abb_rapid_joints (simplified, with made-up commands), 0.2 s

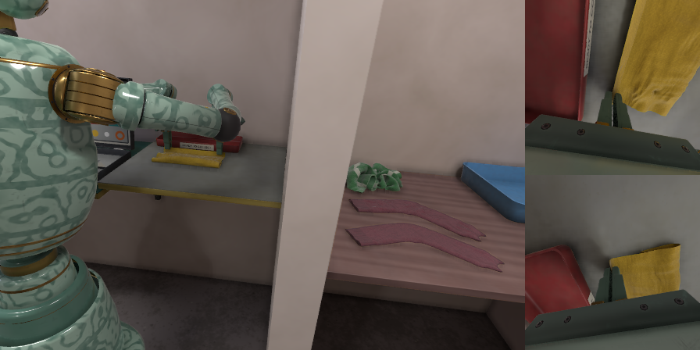R joints 78 39 -65 79 111 -119 -28, 582 -275 87, 0 0 -100, -97 -24 0, 2. L joints 86 -6 -79 60 109 -114 27, 533 -72 87, 0 0 -100, -97 -25 0, 5. Torso joints 264. Base. Camera -387 -776 499, 86 28 -42, 34 -94 7
T_ROB_R: MoveAbsJ [77.9,39.1,-64.7,79.3,111.0,-118.8,-28.5], v10, fine, tool0;
T_ROB_R: g_MoveTo 2.1;
T_ROB_L: MoveAbsJ [86.0,-6.5,-79.3,60.4,108.6,-113.8,26.6], v10, fine, tool0;
T_ROB_L: g_MoveTo 4.6;
Set_torso [263.9];
Set_base [0.0,0.0,0.0];

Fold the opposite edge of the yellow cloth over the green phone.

T_ROB_R: MoveAbsJ [77.2,39.3,-64.5,79.6,110.0,-117.9,-28.9], v30, fine, tool0;
T_ROB_R: g_MoveTo 24.1;
T_ROB_L: MoveAbsJ [85.6,-6.4,-79.5,60.6,107.8,-113.2,26.6], v20, fine, tool0;
T_ROB_L: g_MoveTo 17.8;
